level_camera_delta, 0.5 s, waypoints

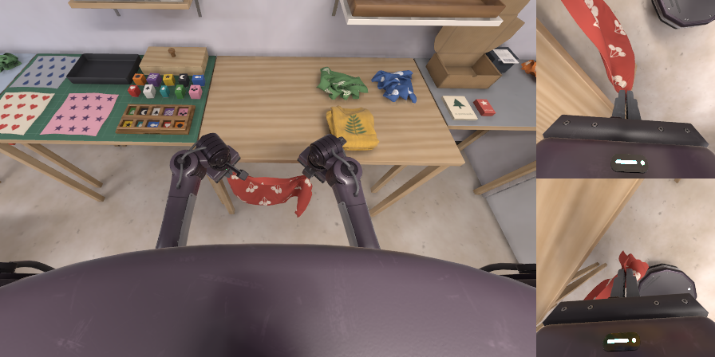R 148 640 357, 0 98 21, 71 15 -69, 3. L -142 640 358, 0 98 21, -65 16 -74, 2. Base. Head 0 62. Camera 1512, 0 88 47, 100 0 0

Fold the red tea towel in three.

R500500500500500500497 L500500500500500500498 B500500500
